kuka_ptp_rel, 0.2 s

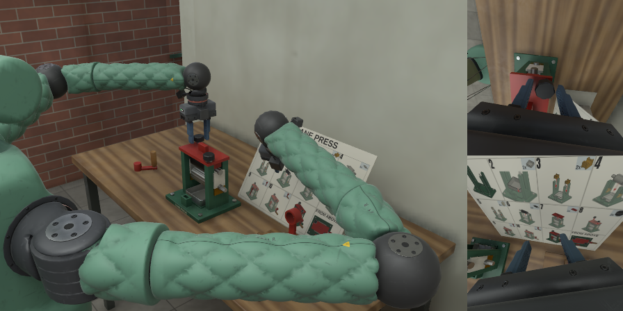R joints 96 65 -86 125 -112 76 58, 736 -292 204, 57 6 -82, 9 -100 -1, 58. L joints 101 34 -90 101 -80 94 135, 771 72 204, -1 0 -100, 93 -37 -1, 47. Torso joints 564. Base. Camera -269 -845 784, 73 54 -42, 60 -80 0

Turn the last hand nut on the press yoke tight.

L: PTP_REL {A1 0.75, A2 -0.02, A3 -0.91, A4 0.05, A5 0.41, A6 -0.55, A7 14.70}
L: GRIP(28.6)
